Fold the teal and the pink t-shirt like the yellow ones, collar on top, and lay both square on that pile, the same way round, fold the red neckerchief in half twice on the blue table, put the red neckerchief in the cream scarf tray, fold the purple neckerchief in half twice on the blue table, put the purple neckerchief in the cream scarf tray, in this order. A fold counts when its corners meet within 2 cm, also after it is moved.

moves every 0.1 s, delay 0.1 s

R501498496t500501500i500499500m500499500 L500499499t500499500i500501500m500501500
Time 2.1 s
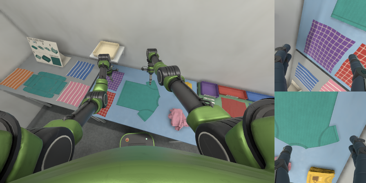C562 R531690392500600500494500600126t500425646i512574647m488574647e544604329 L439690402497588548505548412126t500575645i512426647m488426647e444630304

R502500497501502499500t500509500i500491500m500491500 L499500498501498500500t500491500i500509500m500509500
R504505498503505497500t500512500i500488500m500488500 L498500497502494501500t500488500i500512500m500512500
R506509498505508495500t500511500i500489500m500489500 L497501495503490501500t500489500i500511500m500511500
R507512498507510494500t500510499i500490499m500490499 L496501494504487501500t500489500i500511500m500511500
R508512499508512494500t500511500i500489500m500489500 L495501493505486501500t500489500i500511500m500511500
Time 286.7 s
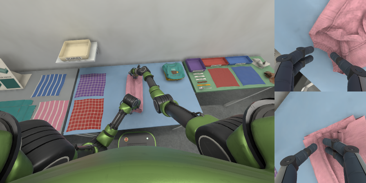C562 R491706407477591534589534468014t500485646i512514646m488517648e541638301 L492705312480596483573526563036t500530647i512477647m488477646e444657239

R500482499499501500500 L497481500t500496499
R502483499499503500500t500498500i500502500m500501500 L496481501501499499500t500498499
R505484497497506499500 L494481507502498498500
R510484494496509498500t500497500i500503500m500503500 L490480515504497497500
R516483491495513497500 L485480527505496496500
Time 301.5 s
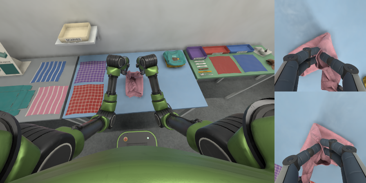C562 R506655377501598519552516416000t500493643i512508645m488509646e540649284 L473655377499598520549484585000t500507642i512491645m488491645e451648280

hold
hold
hold
hold
hold
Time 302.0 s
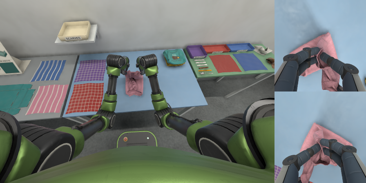C562 R506656378501598518552515416000t500493643i512508645m488509646e540649283 L473656378499598519549484586000t500507642i512491645m488491645e451648279

hold
hold
hold
hold
hold
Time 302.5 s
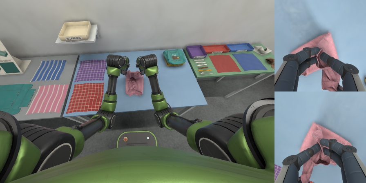C562 R509656378501598519551516416000t500493643i512508645m488509646e542649283 L476656378499598519550484585000t500507642i512491645m488491645e453648280

hold
hold
R500502495502500500500 L500502494502500500500
R501504490503499500500 L500504490503501500500
R501508484505498500500 L500508484505501500500
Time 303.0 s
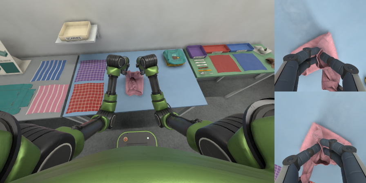C562 R509656377501598519551516416000t500493643i512508645m488509646e542649282 L476656377499598519550484585000t500507642i512491645m488491645e453648279

R501509481506498499500 L500510480506501501500
R500512479507497499500 L501512478507501501500
R500514477508497499500 L501514476508501501500
R501517476509497499500 L501517475509502501500
R501519475509497499500 L500518474509502501500
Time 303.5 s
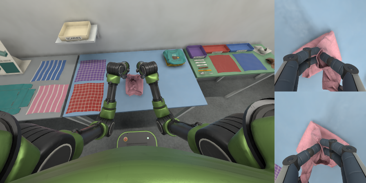C562 R509660371501596527554522419000t500493643i512508645m488509645e545653272 L476660371499596527551478583000t500507642i512491645m488491645e451653268

R501520475509497499500 L500520474509502501500
R500521475509497500500 L500521474509501500500
R501523475509498500500 L500523475508501500500
R501524476508498500500 L500524476508501500500
R501525477507498499500 L500525477507501501500
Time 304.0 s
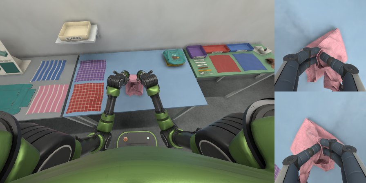C562 R509667362500592538557531424000t500493643i512508645m488509645e551657255 L477667362498592538553468579000t500507642i512491645m488491645e448657250

R500524479506499499500 L500525479506501501500
R500524481505499499500 L500524480505501501500
R500524482505499500500 L500524482505501500500
R500523484504499500500 L500523484504501500500
R500522485504499500500 L500521486504500500500
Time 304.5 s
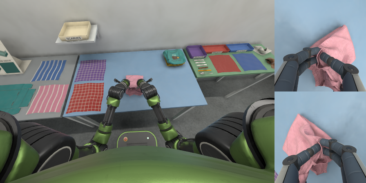C562 R509677355501589546559537428000t500493643i512508645m488509645e557657243 L477677354498589546554463575000t500507642i512491645m488491645e443657236

R500519487504499500500 L500519488504500500500
R500517489 L500517489
R500511493502500500500
L500506495
R500502498m500488495
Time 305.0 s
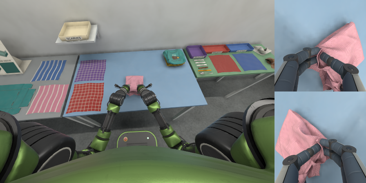C562 R509684350500587550559540430000t500493643i512507644m488508645e561656236 L477684350498587550555459573000t500507642i512491645m488491645e441656228

hold
hold
L500499499
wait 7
R500501498 L500501498
R501503496i500491496 L500503496t500489495
R501503495499500500500t500508497i500495498m500492497 L499503495t500493498i500507498m500506498
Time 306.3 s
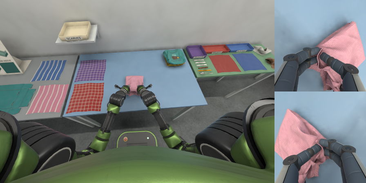C562 R509685350500587550559540430000t500493643i512506644m488508645e561656236 L477685350498587550555459573000t500507642i512491645m488491645e441656228

R501502495498500500500t500498501i500503501m500501500 L499502495498500500500t500502501i500499500m500499500
R501500495497499499500t500491503i500508502m500506501 L499500495497501500500t500508503i500495501m500495502
R501499495496499499500t500490503i500509502m500507501 L499499495496501501500t500511503i500492501m500492502
R502499494496499500500t500489502i500509502m500509501 L499499494496501501500t500511503
R502498494496500500500t500494501m500505501 L499499494496500501500t500507501i500494501m500494501
